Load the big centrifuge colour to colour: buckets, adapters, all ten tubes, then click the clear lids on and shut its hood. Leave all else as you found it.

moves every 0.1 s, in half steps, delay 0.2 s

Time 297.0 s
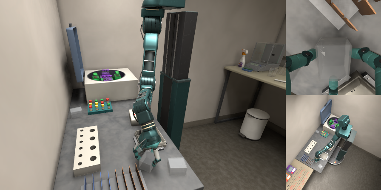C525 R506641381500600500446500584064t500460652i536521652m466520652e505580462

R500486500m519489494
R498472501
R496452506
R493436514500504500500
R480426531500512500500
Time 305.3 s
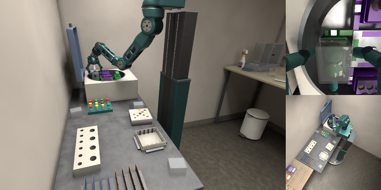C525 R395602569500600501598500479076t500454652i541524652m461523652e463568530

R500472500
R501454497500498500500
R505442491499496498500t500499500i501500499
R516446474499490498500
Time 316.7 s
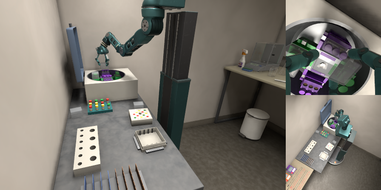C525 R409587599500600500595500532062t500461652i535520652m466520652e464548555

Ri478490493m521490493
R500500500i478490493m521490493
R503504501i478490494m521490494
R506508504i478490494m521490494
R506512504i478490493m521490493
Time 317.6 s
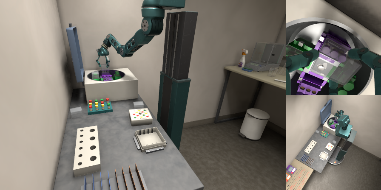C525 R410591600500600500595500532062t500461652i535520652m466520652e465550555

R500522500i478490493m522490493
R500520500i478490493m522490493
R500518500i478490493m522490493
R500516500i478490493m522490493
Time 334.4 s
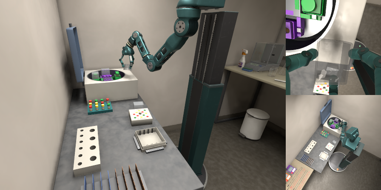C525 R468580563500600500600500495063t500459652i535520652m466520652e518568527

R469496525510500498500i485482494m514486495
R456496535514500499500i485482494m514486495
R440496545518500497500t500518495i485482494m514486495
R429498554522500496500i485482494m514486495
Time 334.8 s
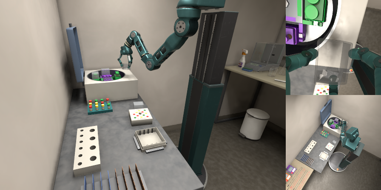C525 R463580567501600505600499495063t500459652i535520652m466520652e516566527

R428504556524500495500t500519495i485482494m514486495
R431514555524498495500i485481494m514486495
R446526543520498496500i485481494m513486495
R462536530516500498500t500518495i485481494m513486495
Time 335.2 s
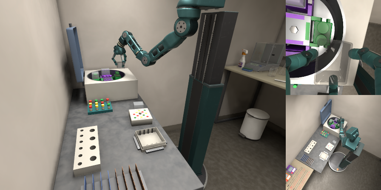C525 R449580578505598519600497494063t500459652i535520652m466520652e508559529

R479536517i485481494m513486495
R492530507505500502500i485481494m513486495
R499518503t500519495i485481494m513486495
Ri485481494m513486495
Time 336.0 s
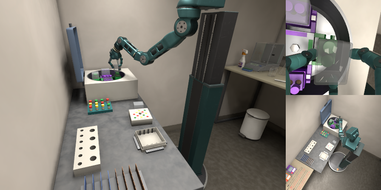C525 R442589584505596529600496494063t500459652i535520652m466520652e504557527

R497510499496502501500t500519495i485481494m513486495
R497514499i485481494m513486495
R500514500i485481494m513485495
R500516500t500518495i485481494m513485495
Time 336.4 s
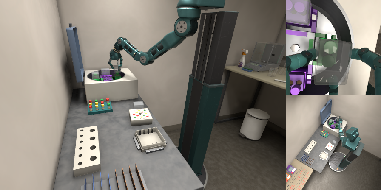C525 R442590584505596527600497494063t500459652i535520652m466520652e504557528

R500518500i485481494m513485495
R502520499i485481494m513485495
R502522499t500519495i485481494m513485495
R500520500i485481494m513485495
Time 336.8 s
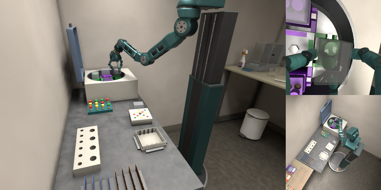C525 R442594584505596527600496494063t500459652i535520652m466520652e505557527

R500518500i485481494m513485495
R499516498t500518495i485481494m513485495
R499514498i485482494m513485495
R500510500i485482494m512485495
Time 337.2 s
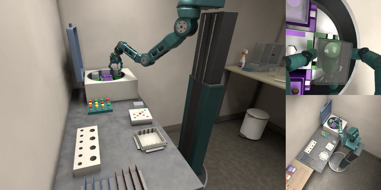C525 R442598584505596527600497494063t500459652i535520652m466520652e506559527

R500510500t500519495i485482494m512485495
R500512500i485482494m512485495
R500512500i485482494m512485495
R500508500t500518495i485482494m512485495
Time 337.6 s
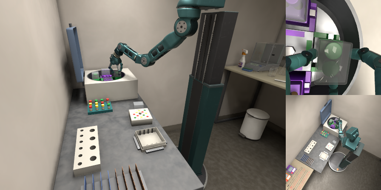C525 R441601584505596527600497494063t500459652i535520652m466520652e506559526

Ri485482494m512485495
Ri485482494m512485495
R500502500t500519495i485482494m512485495
Ri485482494m512485495
Rt500516496i486485495m512489496
Rt500507499i495493499m504494499
Rt500499500i500500501m499500500
Rt500499500i501500500
Rt500499500i501501500m499501500
Rt500498500i501501500m498501500
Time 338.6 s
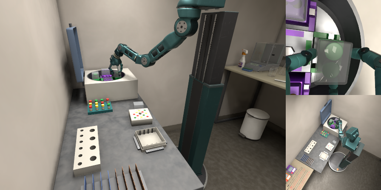C525 R442602584505596527600497494067t500458652i536521653m465520652e506560526

Rt500496500i503502500m495503500
Rt500495500i505503500m495503500
Rt500497500i503502500
hold
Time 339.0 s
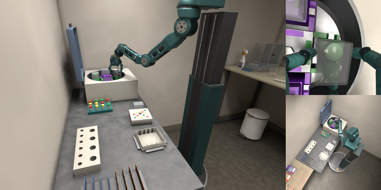C525 R442602584505596527600497494073t500454652i539522652m462522652e506560526

hold
R499490498
R500478494
R497460493496500500500
R497448493490500502500t500502500i499499500m501499500
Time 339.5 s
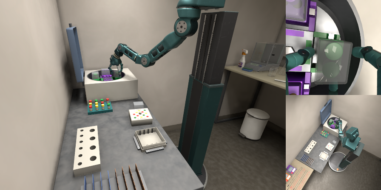C525 R441600583505596527600497494078t500452652i541524652m459523652e506560526

R497448503480500504500t500507500i494496500m506496500
R499462513470500505500t500512500i490494500m510494500
R499482520468500506500t500512500i490494500m510494500
R501500519472500507500t500512500i489494500m510494500
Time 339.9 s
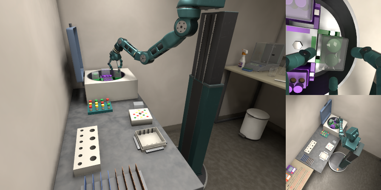C525 R441591583503598518600498494070t500457652i538522653m463522652e504556529

R501514513483500505500t500512500i489494500m510494500
R500522504491500504500t500502499i497498499m503498499
R499518498t500507498i491495497m509495497
Rt500503500i497498500m503498500
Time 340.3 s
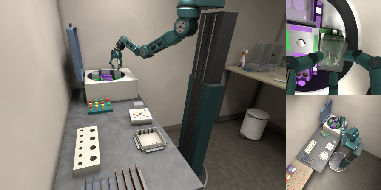C525 R441592586500600500600500494040t500473652i525514653m475514652e504547538

R500506500t500503499i495497499m504498499
R500510500t500498501i502501501m498501501
R500512500t500501500i498499500m502499500
R500512500t500508498i491495497m509495497
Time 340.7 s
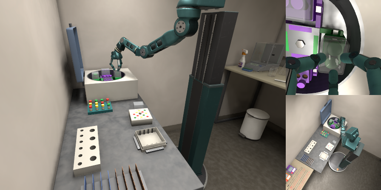C525 R441594585499600500600501494031t500476651i520512651m479512651e504547538

R500516500t500514495i483490492m517490492
R499520498t500514494i483490491m517490491
R501522497t500493503i509505504m491505504
R503524497t500486506
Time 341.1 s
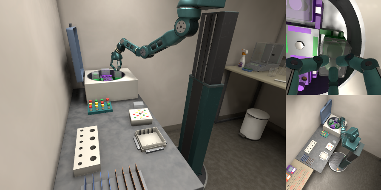C525 R440596586498600500600502494007t500485648i509505647m491505646e505547538

Rt500482508
Rt500484507i512507505m489507505
R495504504500500500500t500485506i511506505m489506505
Rt500487505i510506505m490506505
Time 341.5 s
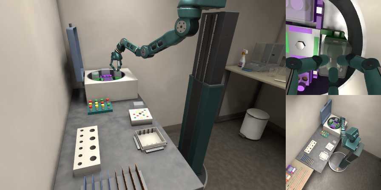C525 R440595585498600501600502494020t500480650i515509649m485509649e504547538

R494510502499500498500i510506504m491505504
Rt500499500
Rt500507497m493504503
Rt500508497
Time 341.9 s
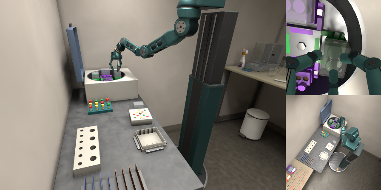C525 R440595586498600501600502494038t500466656i521512652m479512652e504547538

Rt500506498
Ri504502502
Ri503502502m496502503
Rt500501500i502501502
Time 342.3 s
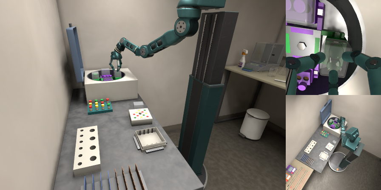C525 R439594586498600501600502494036t500474653i524514653m477513653e504546538

Rm497502502
Ri501500501
hold
R503514497t500501500i497498499m501500500
R506510493497500497500
R507506491496500495500i496498499m501499500
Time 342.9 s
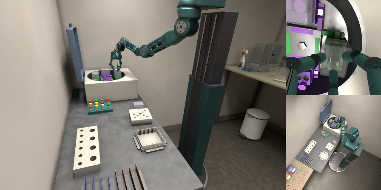C525 R439594586498600501600502494036t500476653i524514654m477513654e504546538

Ri496498499
Ri497498499
Ri497498499m500500499
hold
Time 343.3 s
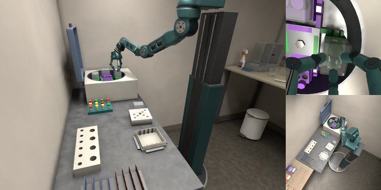C525 R440594585500600500600500494031t500476653i521512653m479512653e504546538

Ri500500499
Ri501500500
Rt500501500
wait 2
R502508499
R502514499
R502520499
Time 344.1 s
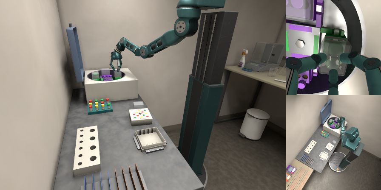C525 R440595585499600500600501494030t500477653i520511652m480512652e504547538

R502524499m500500501
R502530499i501501501
R502536499
R502542499
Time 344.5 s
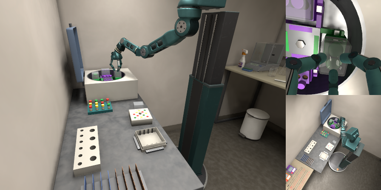C525 R440595585498600500600502494030t500477653i520511652m480512652e504547538

R502544499
R502546499
Rt500501500
Ri502501502
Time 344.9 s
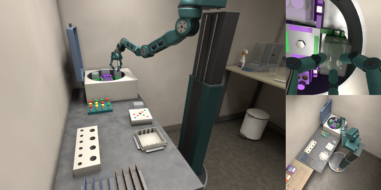C525 R440595585498600501600502494030t500477652i520511652m480512652e504546538

Rm501500502
R502542499
R502532499
R502516499
R501490497i502501502m500500502
R503464497t500498500i505503502m497501502
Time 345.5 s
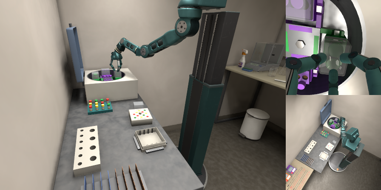C525 R440595585499600500600501494029t500477652i520511652m480512652e504546538

R509448486t500491500i510506501m492505501
R521452470502498499500t500486500i511507499m488507499
R533474448502496499500t500483500i513507499m486508499
R543490429500494500500t500484500i512507499m486508499
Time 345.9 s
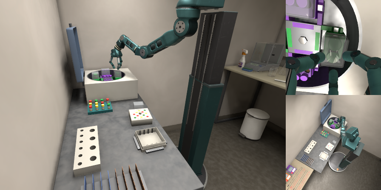C525 R442588583500600499600500494042t500471653i527515654m475514654e504547538

R557512409500494500500
R565524393499492498500
R572534383499492498500
R572538383499492498500
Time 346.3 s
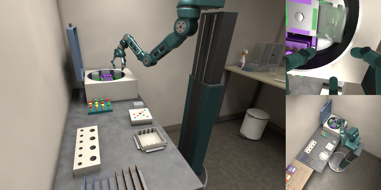C525 R452587568499600501600501498075t500453653i539523653m461523653e510560530

R573544385499490498500
R572550388499490498500
R569560391497490499500
R567570396497490497500
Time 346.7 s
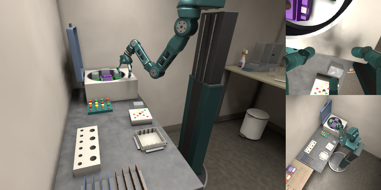C525 R467595544499600502600501505077t500453653i540523653m459523653e523577514

R563580404497490499500
R562588411497490499500
R555592422497490499500
R546592437498492501500
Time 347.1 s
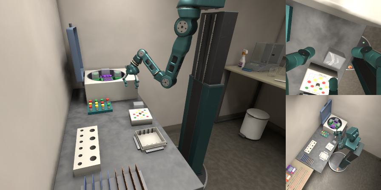C525 R482612521500600500599500513077t500453653i540523653m459523653e547588492

R531586458498494501500
R518574476
R506556489
R502540495
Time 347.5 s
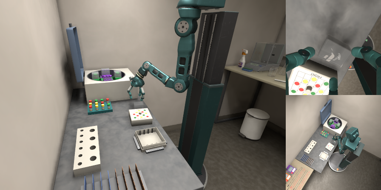C525 R489628512500600500599500517077t500453653i540523653m459523653e560588483

R500520500
hold
hold
R500500500
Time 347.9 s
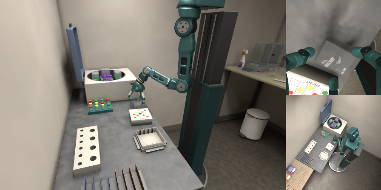C525 R490635511500600499599500517077t500453653i540523653m459523653e563588481

hold
R502506499
R502514499
R502522499
R502528499503500501500
R502526499
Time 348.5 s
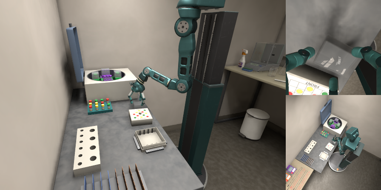C525 R490636511500600499599500517077t500453653i540523653m459523653e563588481

R500518500t500503500i497498500m503498500
R500510500t500505500i495497500m505497500
Rt500505500
Rt500505500i495497500m505497500
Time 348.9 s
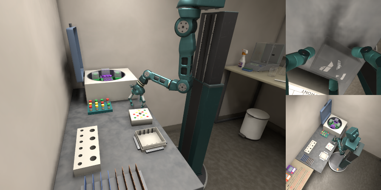C525 R490641511500600500598500517076t500453653i540523653m460523653e565588481

Rt500505500i495497500m505497500
Rt500503499i495497499m505497499
Rt500510497i487493496m513493496
Rt500516496i479488493m520488493
R500498500t500517495i478487492m522487492
R500486500
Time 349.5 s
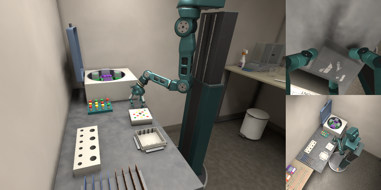C525 R490642511500600500599500517064t500459652i535520653m465520653e565588480

R500472500
R494452502
R489434504500498500500t500515496
R471416514499496498500
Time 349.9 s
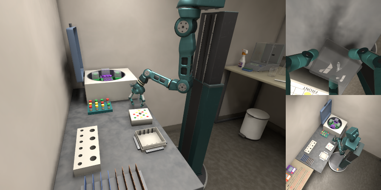C525 R490638511500600500599500517063t500460652i535520652m466520652e565588481

R451406524497494499500
R430400534498492501500
R417402539500492500500
R410404544499492498500
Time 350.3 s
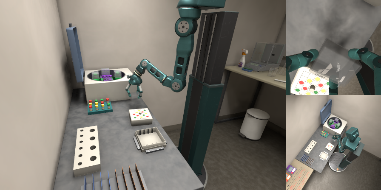C525 R481618515499600500598501521063t500460652i535520652m466520652e550588489

R407408547499492498500
R407412554500492500500
R407420558500492500500
R407428565
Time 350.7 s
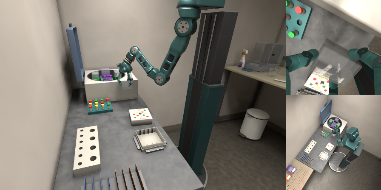C525 R464601523500600500597500526063t500460652i535520652m466520652e530583500

R408436571501496502500
R406444578
R407452580501496502500
R416468572
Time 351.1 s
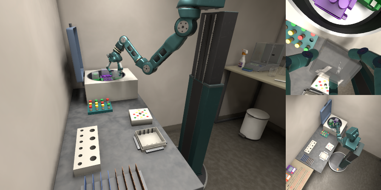C525 R445586537501600500595500530063t500460652i535520652m466520652e509569513

R430484562
R447506547
R463522532
R481534516
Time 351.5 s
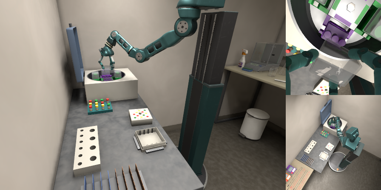C525 R428581551501600499595499531063t500460652i535520652m466520652e496551524

R492532507
R499520503
R500508500
hold
